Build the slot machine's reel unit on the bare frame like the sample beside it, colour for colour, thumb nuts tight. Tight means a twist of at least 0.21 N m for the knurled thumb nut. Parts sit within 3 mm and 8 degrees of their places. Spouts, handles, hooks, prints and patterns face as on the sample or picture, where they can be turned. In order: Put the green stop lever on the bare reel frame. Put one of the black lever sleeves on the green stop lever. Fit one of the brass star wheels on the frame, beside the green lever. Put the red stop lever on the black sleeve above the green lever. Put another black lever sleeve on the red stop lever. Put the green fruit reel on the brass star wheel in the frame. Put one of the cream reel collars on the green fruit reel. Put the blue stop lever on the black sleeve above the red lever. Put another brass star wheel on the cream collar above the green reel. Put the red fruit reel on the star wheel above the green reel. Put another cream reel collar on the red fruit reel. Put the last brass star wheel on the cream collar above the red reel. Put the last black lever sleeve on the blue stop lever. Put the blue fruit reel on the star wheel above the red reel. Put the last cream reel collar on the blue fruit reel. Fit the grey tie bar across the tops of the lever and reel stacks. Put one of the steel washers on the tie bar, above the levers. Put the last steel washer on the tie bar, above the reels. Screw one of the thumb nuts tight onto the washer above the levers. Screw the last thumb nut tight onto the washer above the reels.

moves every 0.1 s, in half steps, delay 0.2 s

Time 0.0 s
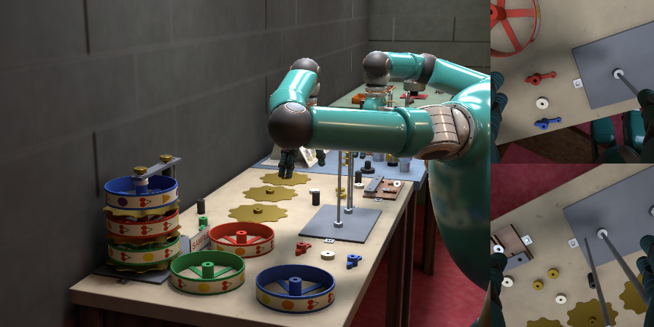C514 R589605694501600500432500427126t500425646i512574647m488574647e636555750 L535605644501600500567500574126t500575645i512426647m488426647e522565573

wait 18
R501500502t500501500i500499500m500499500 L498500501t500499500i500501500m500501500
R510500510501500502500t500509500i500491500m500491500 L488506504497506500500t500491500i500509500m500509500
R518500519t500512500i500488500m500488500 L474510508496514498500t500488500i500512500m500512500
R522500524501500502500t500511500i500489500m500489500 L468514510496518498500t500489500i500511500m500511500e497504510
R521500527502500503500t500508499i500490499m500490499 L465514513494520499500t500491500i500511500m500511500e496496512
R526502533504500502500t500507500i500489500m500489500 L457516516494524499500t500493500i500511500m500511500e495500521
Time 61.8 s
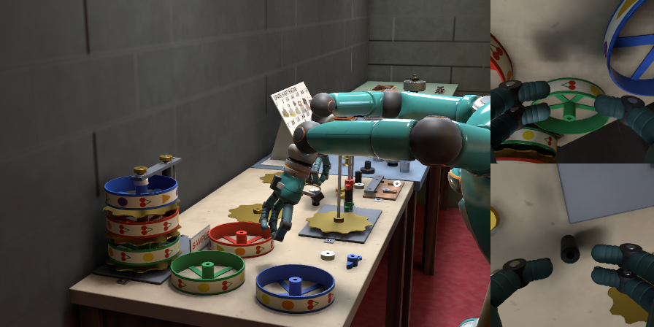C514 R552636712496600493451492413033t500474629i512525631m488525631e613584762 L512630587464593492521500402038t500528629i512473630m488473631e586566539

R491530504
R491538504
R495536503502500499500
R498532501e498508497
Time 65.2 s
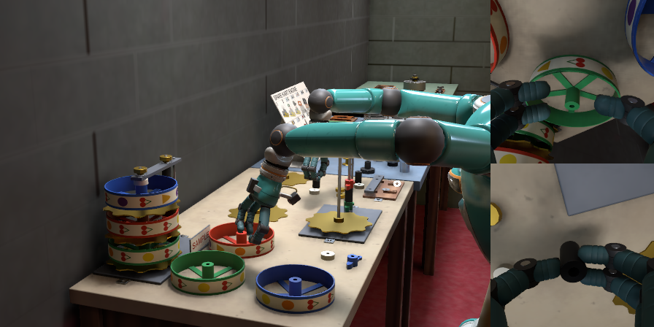C514 R551630713496600494446493416013t500483629i512513631m488513631e612581760 L496631585463593494529505404038t500528629i512473630m488473631e579568545

R522398472500516500500 L446520479505492504500
R530406462499516498500 L474514487
R535410453500516500500e504436478 L492504496501498502500
R542416446502514499500e509426474
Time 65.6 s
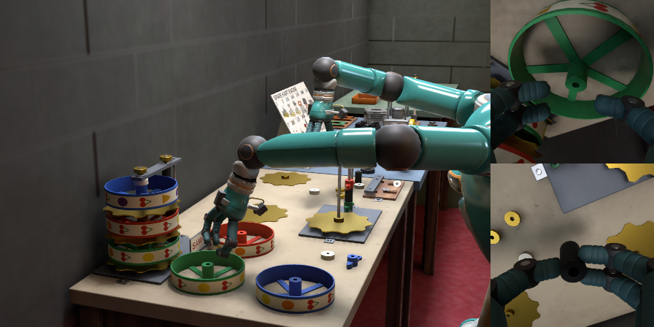C514 R554605709495600495435493425013t500483629i512513631m488513631e612566757 L479636580461592497536512407038t500528629i512473630m488473631e571573553

R546422441500514500500e506434471
R548428437500516500500e513430469
R547440438499516498500e511438468
R539466451499516498500
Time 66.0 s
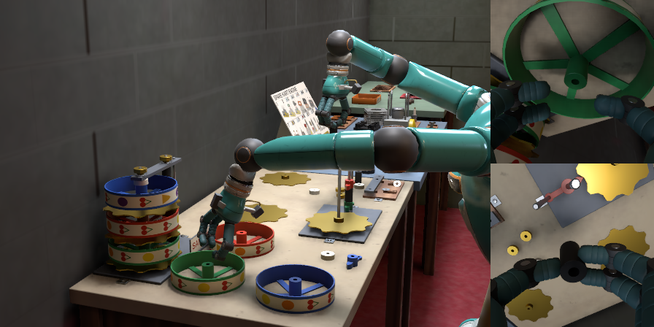C514 R563587697494600495427493432013t500483629i512513631m488513631e614551751 L479636580461592497536512408038t500528629i512473630m488473631e571573553

R526496467499512498500
R511506485500508500500
R504504495500502500500
hold
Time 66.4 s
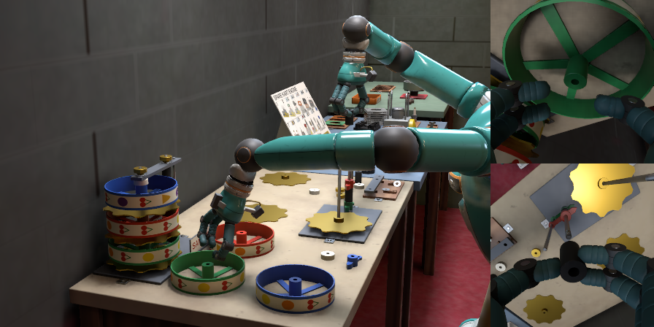C514 R571581687494600496420493440013t500483629i512513631m488513631e615546747 L479637580461592497536512408038t500528629i512473630m488473631e571573553

hold
hold
R498506501
R500510500498500501500
R501512502
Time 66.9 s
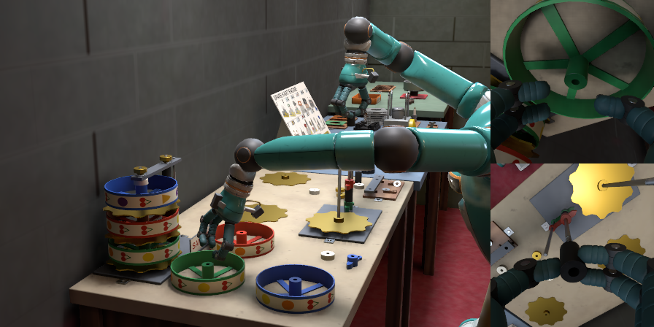C514 R571581687494600496420493441013t500483629i512513631m488513631e615546747 L479637580461592497536512408038t500528629i512473630m488473631e571573553

R501510502498500501500
R500510500
R500512500498500501500
R501512502
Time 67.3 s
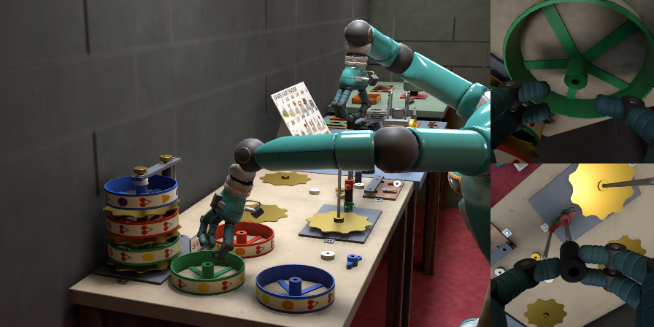C514 R571584687494600495420492441013t500483629i512513631m488513631e615548749 L479637580461592497536512408038t500528629i512473630m488473631e571573553

R501512502
R500512500
R499512498
R500510500
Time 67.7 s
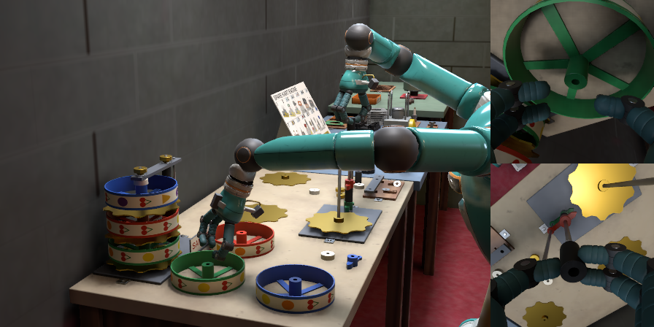C514 R571586688493600494420491441013t500483629i512513631m488513631e615549750 L479637580461592497536512408038t500528629i512473630m488473631e571573553

R500508500
hold
hold
R500502500 L497504500
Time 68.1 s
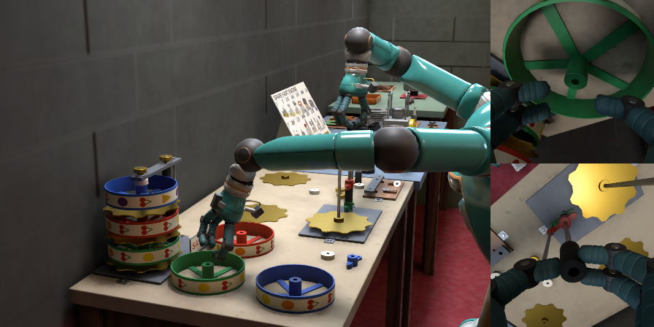C514 R571588687493600494420491441013t500483629i512513631m488513631e614550750 L479637580461592497536512408038t500528629i512473630m488473631e571573553

R500510500506502505500 L493520497
R500522500515502511500 L488538496
R500538497522500517500 L490544497500502500500
R500554500525500519500e496492488 L493538497
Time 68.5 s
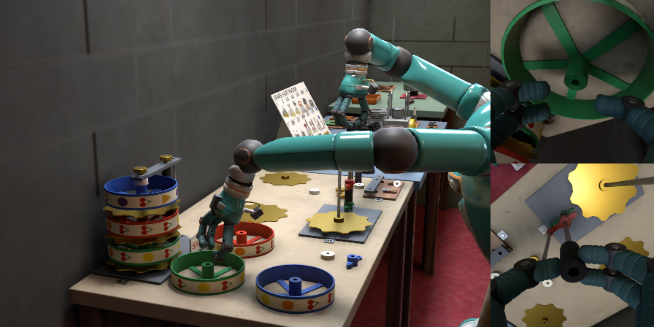C514 R571590688491600498420491441013t500483629i512513631m488513631e614550750 L478639580461592497536512408038t500528629i512473630m488473631e569575554

R500568500524500517500e491502487 L497522500
R500574500520500515500
R500582500511500509500
R501582502
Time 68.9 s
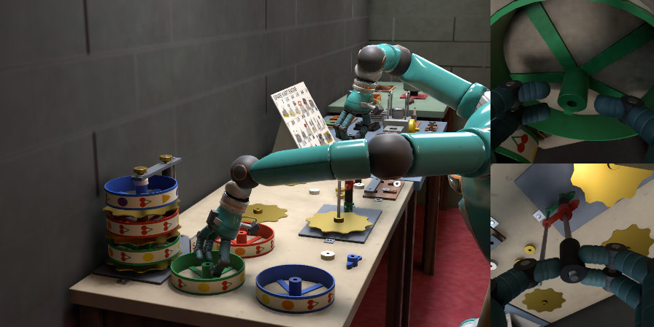C514 R571602688478596515421491440013t500483629i512513630m488512631e612551747 L477646579461592497535512407038t500528629i512473630m488473631e569577555

R501570502
R501550502
R501526502
hold
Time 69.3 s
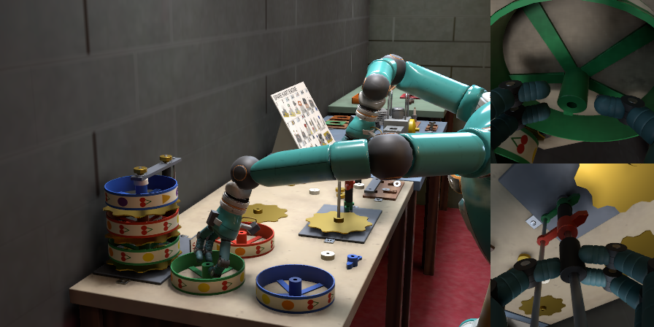C514 R571618688476595518421491439013t500483629i512514630m488513631e609558747 L477646579461592497535512407038t500528629i512473630m488473631e569577555

R500502500t500505498m500494496
hold
Rt500504499i500495499m500495497 Lt500495500i500504500m500505499
Rt500501499i500498499m500499499 Lt500494500i500505500
Rt500499500i500501500m500501500 Lm500505499
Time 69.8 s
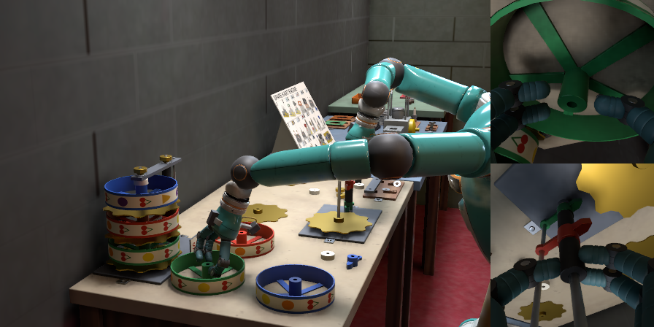C514 R571620688476595518421491440013t500483629i512514630m488513631e609558747 L477646579461592497535512407038t500528629i512473630m488473631e569577555

Rt500498500i500502500m500503500 Li500505500m500505500
Rt500496500i500504500m500504500 Lt500498500i500505500m500505500
Rt500495500i500505500m500504500 Li500505500
Rt500489502i500512500m500514500 Lt500497500i500505500m500505500
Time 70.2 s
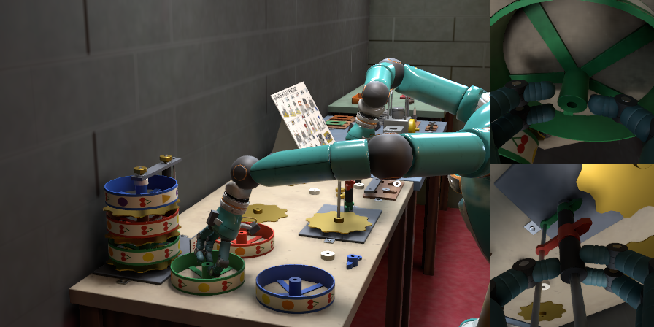C514 R571620688476595518421491440016t500481629i512515631m488515631e609559747 L477646579461592497535512407026t500522629i512479630m488479630e569577555

Rt500490501i500512500 Lt500497500i500505500m500505500
Rt500493500 Lt500496500i500505500
Rm500505499 Lt500501500i500500501m500500501
Lt500494496i500505497m500504497
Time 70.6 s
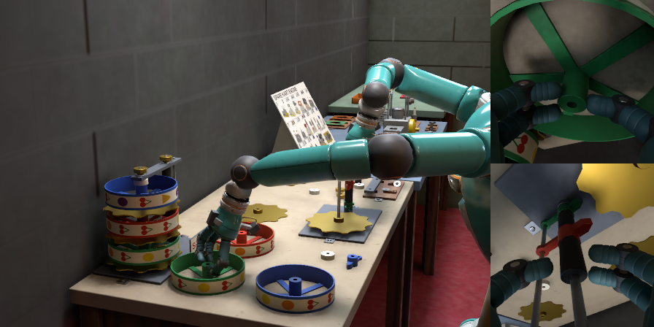C514 R571620688476595518421491439038t500471630i512526631m488526631e609558747 L477646579461592497535512407019t500520630i512484631m488484631e569577555

Lt500487492i500510494m500510494
Lt500482489i500514491m500514492
Lt500483490i500515491m500512494
Lt500482489i500517491m500514494
hold
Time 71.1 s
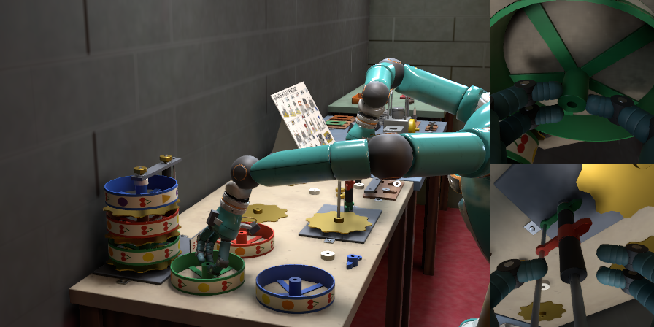C514 R571620688476595518421491439042t500470629i512529631m488529630e609558747 L477646579461592497536512407017t500519629i512484631m488486630e569577555

hold
R502476499 L507482503500514500500t500485491i500514492m500511495
R504450495e510468493 L515464504500532500500t500487493i500513493m500509496e519478479
R513426484500496500500e512454486 L525450507501552502500t500486491i500513492m500510495e528472470
R522414475500490500500 L532448511501568502500t500484490i500515491m500511494
R525406473500486500500 L535448515500576500500t500482489i500516490m500512493
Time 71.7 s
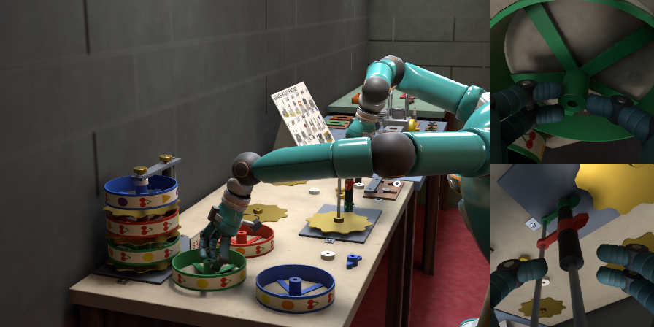C514 R571613687476595518421491439042t500470629i512529631m488529630e610553746 L479641580461592503520512403017t500519630i512484631m488486630e572573551

R526410482500484497500 L536454516500576500500t500481488m500513493
R525426522500480497500 L534456520500578500500
R522448565499478498500 L533458523500578500500i500517489
R516476596499480498500e558506586 L534458530500578500500
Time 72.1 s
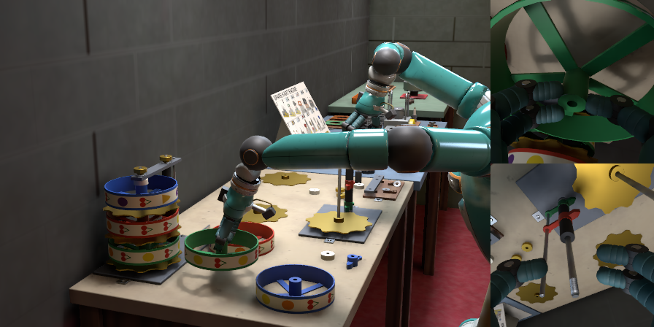C514 R577594683475596515428492431042t500470629i512529631m488529630e615545746 L487631584468592524467513406017t500519630i512484631m488486630e577571547

R510498605500482500500 L531462534500578500500
R506510606500484500500 L531464534498576501500
R503514605502486499500 L533466536498576501500
R505518604502486499500 L532466539500578500500
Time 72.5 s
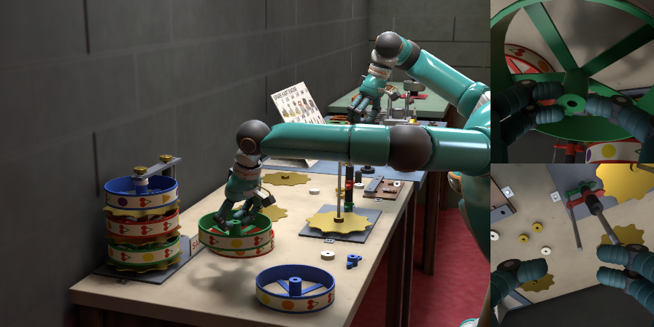C514 R580589700473596511438491422042t500470629i512529631m488529630e624547761 L493623590484592536426513434017t500519630i512484631m488486630e575571548

R507522603500488500500 L532466539500578500500
R509536599499488498500e579530557 L532466539500576500500
R511548592502490499500 L531466537500576500500
R515562580502492499500 L532468539500576500500e475486552
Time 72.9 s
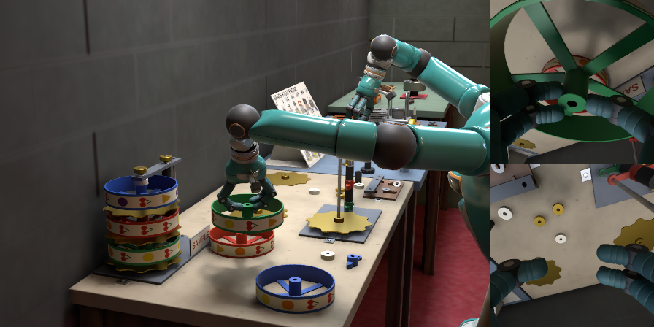C514 R581593722472596508447491416042t500470629i512529631m488529630e639555776 L501616598506592539402513485017t500519630i512484631m488486630e569571556

R517574569500494500500 L532468539498576501500
R520586557 L532466539498576501500
R521592547 L533466540500576500500
R522594541 L533466540500576500500e487474551
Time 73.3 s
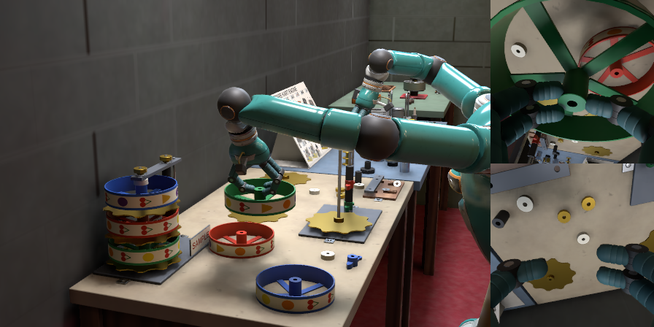C514 R584608741472596506452491413042t500470629i512529631m488529630e658563787 L509608607527592527412513546017t500519630i512484631m488486630e562568569

R522596538 L533468543500576500500e497448551
R521596537 L536466543500576500500e505438548
R520590535500498500500 L536466543501576502500e508438546
R518574529 L536466541501578502500e511440544
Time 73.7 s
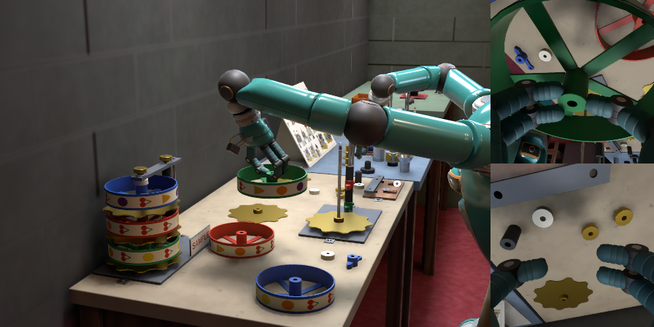C514 R588626749472596506452491413042t500470629i512529631m488529630e665568789 L515602614537592511445513582017t500519630i512484631m488486630e560563577

R515554521 L535466539500576500500e516446540
R508528511 L536466541500576500500e517446542
L536468541502576499500e521448537
L538466540500576500500e520458528
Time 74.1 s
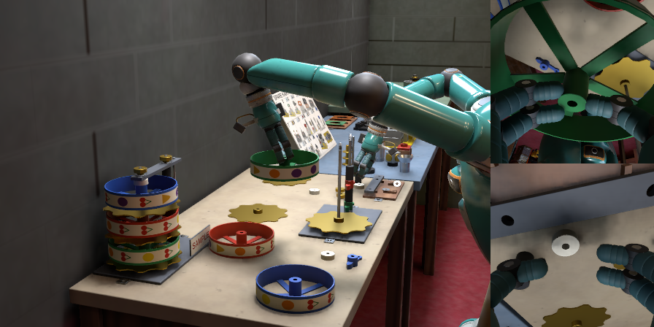C514 R592643756472596505453491412042t500470629i512529631m488529630e670572791 L524594623536592486505513599017t500519630i512484631m488486630e564547589

L538466540501576502500e515468518
L538466540501576502500e515472514
L538464540502576499500e515474514
R500502500 L538464540502576499500i500517488m500512494e515474511
